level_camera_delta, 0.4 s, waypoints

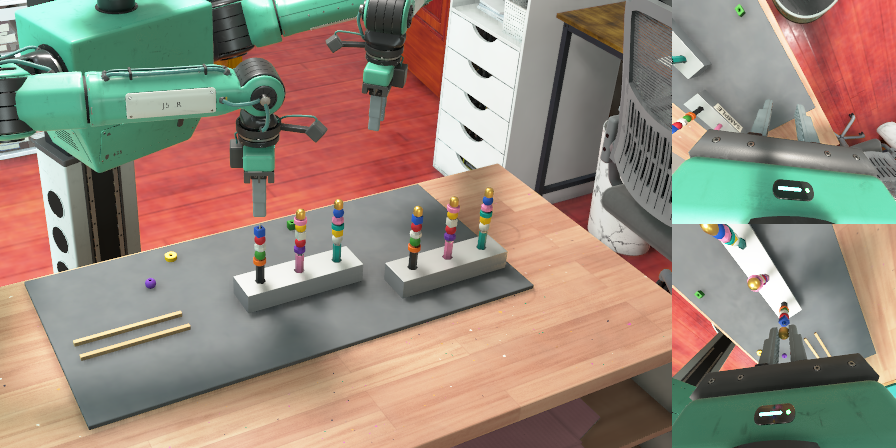R -89 839 1342, 1 100 0, 7 0 -100, 15. L 110 830 1647, -3 100 0, 24 1 97, 33. Camera 1035, 2 54 84, 100 -4 0

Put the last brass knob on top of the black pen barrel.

R501523500500500500497 L457520476504486524495
